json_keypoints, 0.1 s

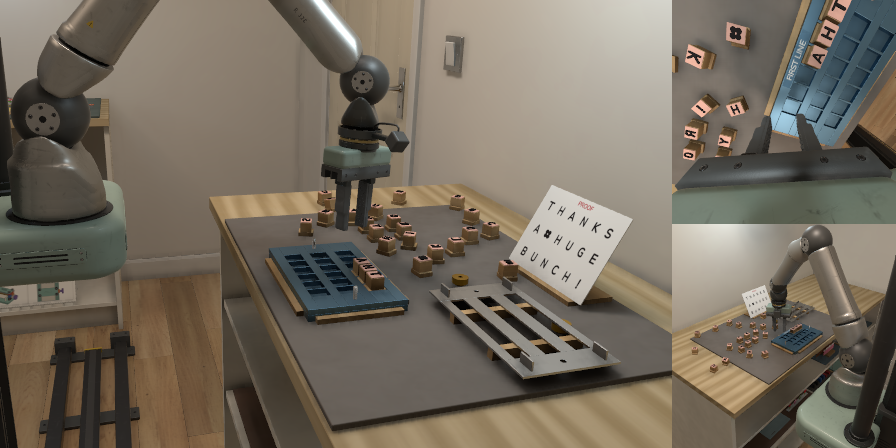R 491 -175 78, -6 -3 -100, -90 -43 7, 34. Base. Camera 140 -1156 411, 30 90 -31, 95 -30 3
{"arm": {"points": [498.5, -171.5, 197.6, 515.4, -163.3, 76.1, 466.8, -186.7, 79.8]}, "base": [0.0, 0.0, 0.000]}

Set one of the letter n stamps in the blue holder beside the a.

{"arm": {"points": [511.5, -98.8, 195.9, 520.6, -89.4, 73.6, 482.5, -127.2, 79.7]}, "base": [0.0, 0.1, 0.000]}
